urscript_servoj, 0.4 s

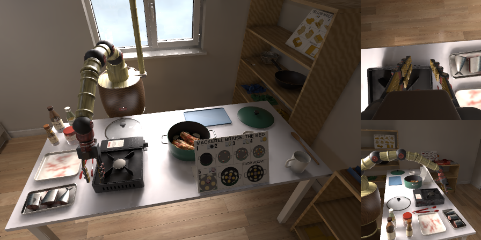R joints 7 57 16 44 2 43 -5, 929 -97 167, 35 -2 -94, -5 -100 0, 55. Torso joints 241. Base. Camera 1597 212 1022, -76 14 -63, 19 98 -1
servoj([0.1153, 0.9865, 0.2835, 0.7654, 0.0356, 0.7466, -0.0875])
rq_move(150)
set_torso([0.241])
set_base([0.000, 0.000, 0.0000])

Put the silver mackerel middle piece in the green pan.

servoj([0.1291, 1.0111, 0.2707, 0.7386, 0.0293, 0.7462, -0.0738])
